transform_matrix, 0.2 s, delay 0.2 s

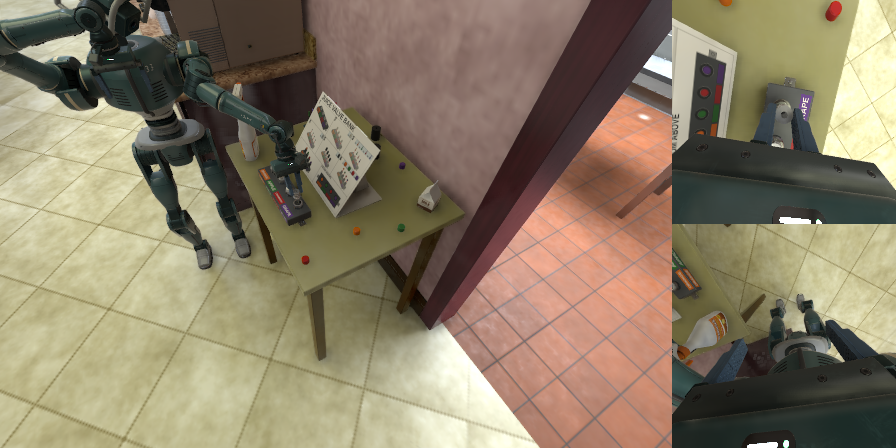R 288 16 381, 0 0 -100, 0 -100 0, 110. L 630 448 116, 35 6 -93, 14 -99 -1, 23. Base. Camera 1412 316 907, -59 21 -78, 33 94 1
right matrix: 1.000 -0.001 0.000 0.288 -0.001 -1.000 0.002 0.016 0.000 -0.002 -1.000 0.381; gripper: 0.110
left matrix: 0.925 0.138 0.355 0.630 0.126 -0.990 0.056 0.448 0.359 -0.007 -0.933 0.116; gripper: 0.023
base: 0.000 0.000 0.000

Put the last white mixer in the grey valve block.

left matrix: 0.925 0.137 0.355 0.631 0.126 -0.990 0.056 0.449 0.359 -0.007 -0.933 0.104; gripper: 0.018
